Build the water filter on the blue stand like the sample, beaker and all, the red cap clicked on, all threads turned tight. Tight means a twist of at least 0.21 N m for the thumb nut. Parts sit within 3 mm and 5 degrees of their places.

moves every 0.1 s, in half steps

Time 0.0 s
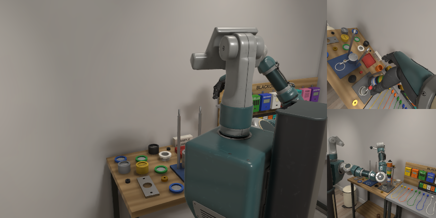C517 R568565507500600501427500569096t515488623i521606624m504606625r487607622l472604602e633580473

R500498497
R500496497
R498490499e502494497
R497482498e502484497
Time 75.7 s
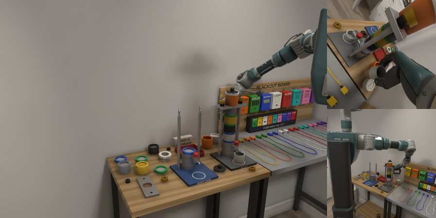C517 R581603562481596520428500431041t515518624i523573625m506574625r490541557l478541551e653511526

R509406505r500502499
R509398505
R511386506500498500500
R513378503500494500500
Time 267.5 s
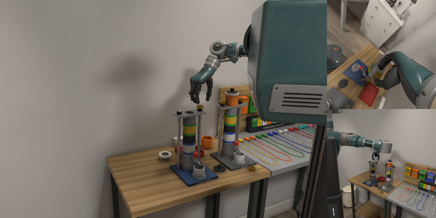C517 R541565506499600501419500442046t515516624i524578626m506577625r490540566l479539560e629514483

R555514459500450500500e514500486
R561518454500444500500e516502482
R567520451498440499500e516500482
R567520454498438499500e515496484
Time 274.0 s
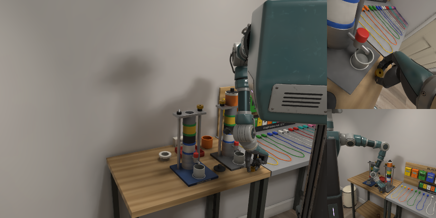C517 R596644498497600499584503555022t515524624i524562626m506561625r490540566l479539559e582519506

R501494498t502520495i499490497m500493497l501501497
R501484498t502520494i498489496m500491496r500500497l501501497
R500472497t503520495r500500497
R498464496m499491496r500500497l500500498
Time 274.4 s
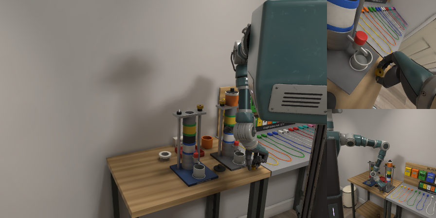C517 R597641498497600499583503555021t514526624i524562625m507561625r490540562l479540555e584517507

R500450497t503521494i498488496r500500497l500500498
R498432499t504524492i498487495m499490495l500500498
R494422501500496500500t504527491i497485495m499489495r500501497l500501498
R489422507500488500500t504528491m500488495l500501498
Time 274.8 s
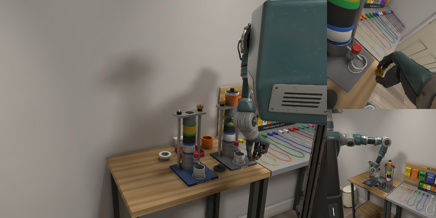C517 R596629498497600499583503556020t514526624i524562625m506561625r490540559l479540553e591505506

R480416515500474500500
R471400528500462500500r499501499l500501499
R464388533500452500500
R460386535502446501500
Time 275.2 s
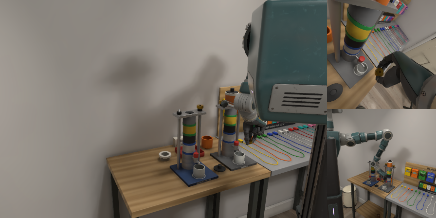C517 R591609503497600499567503574020t514527624i524562626m507561625r490541557l478542552e602486500

R459402526502446501500i498484494m499488494r500501499l500500499e542404449
R462424519500452500500e529426457
R464440513500456500500e551452448
R465450508500456500500e591486429
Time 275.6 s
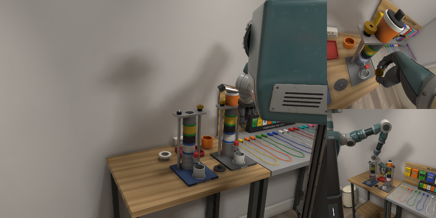C517 R584592508498600499537502593020t514526624i525562626m507561625r490542556l478542551e610470490

R465458503502456501500e613512418
R468466498502458501500e597524426
R471472498500462500500e567520441
R470476496500464500500e546514455
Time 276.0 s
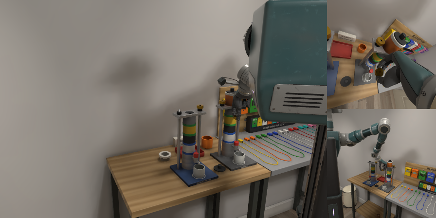C517 R578585509497600500509501600020t514526624i525562626m507561625r490542556l478542551e629473476

R468480495500466500500e533510465
R471484492500466500500e524506473
R471486492500466500500t505527490i496484494r500501500e519502479
R471484492500464500500e510498485
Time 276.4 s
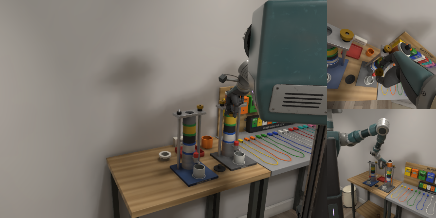C517 R572581508497600499485500599020t514526624i525562626m507561625r490542556l478542551e634474470

R469484491500466500500e503494490
R469484491500466500500e495488496
R467484490500466500500e497488498
R460482489500462500500e498492499
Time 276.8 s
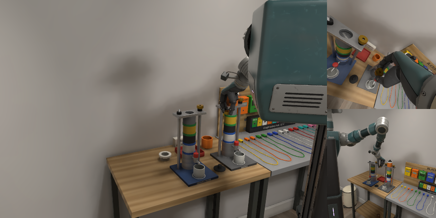C517 R566578506498600499461500592020t516526624i524562626m507560625r490543556l478542551e635472468

R454478487499458502500e497494498
R446470485499454502500e489484504
R440462483500450500500e479472511
R432460482500450500500e465464521
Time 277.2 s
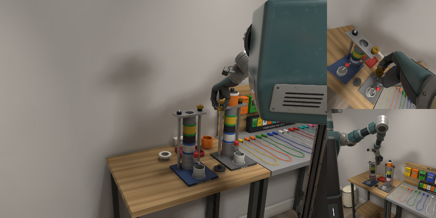C517 R556572503498600499434499575020t516526624i524562626m507560625r490543556l478542551e633469468

R430458483500454500500e450452524
R427454483500456500500e431436527
R421448481500454500500e411420526
R414444480500454500500e393412523
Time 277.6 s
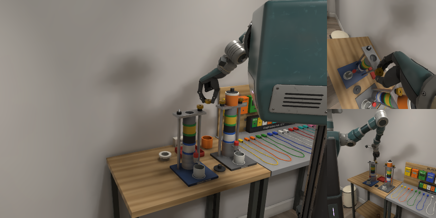C517 R542563500499600499414500550020t516526624i524562626m507560625r490543556l478542551e620456473

R408444478500454503500e376412515
R414454480500458503500t503527491m499489496e384430508
R428470482500466500500e407454508
R445492492500480503500e444492522
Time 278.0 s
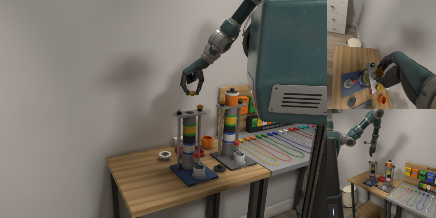C517 R525554495500600499403500523020t515526624i524562626m506560625r490543556l478542551e597442475

R460518499499490502500e475526541
R466544504
R464558507
R468556505
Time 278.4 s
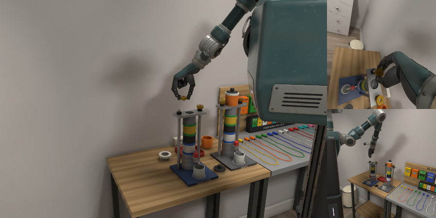C517 R517561496499600498402500519020t515526624i524562626m506560625r490543556l478542551e594450486

R477542500
R490522497t503527491m500490495
R498508496t502524493i498485495m500491496
Rt502519495i498488496m500493497
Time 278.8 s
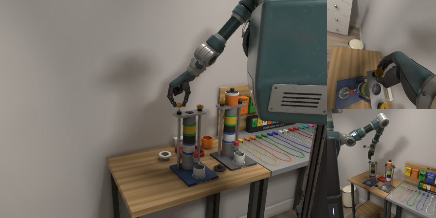C517 R514567497499600498402499519020t515526624i524562626m507560625r490543556l478542551e594459492

hold
Rt502520494
hold
hold
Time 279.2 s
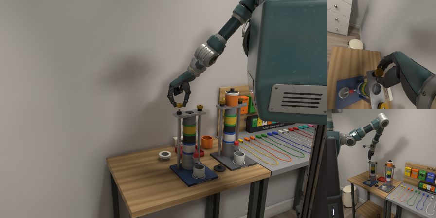C517 R514567497499600498402499519020t514526624i524562626m507561625r490543556l478542551e594459492

R502498497
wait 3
R500500497
R498502499
hold
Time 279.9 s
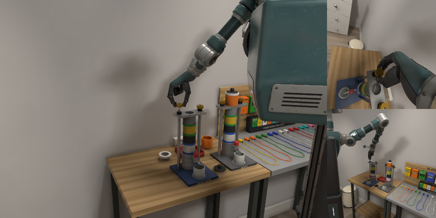C517 R514567497499600498402499519020t514526624i524562626m507561625r490543556l478542551e594459492

R500504497
R501510496
R501516496
R500518497
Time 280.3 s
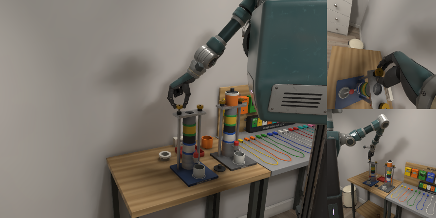C517 R514569497499600498402499519020t514526624i524562626m507561625r490543556l478542551e595462493

R500516497
Rt504520495
hold
Rt504523493i498487495m499491496
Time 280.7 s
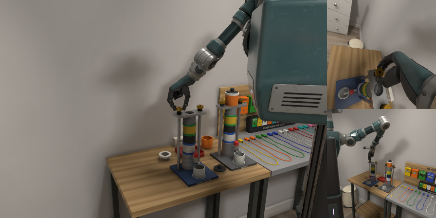C517 R513571497499600498402499519020t514526624i524562625m506561625r490543556l478542551e595464494

Rt505526492i497486495m499490496
Rt505528490i497484494m499489495
R502502497500518500500
R502502497500548500500
R504502498500580500500
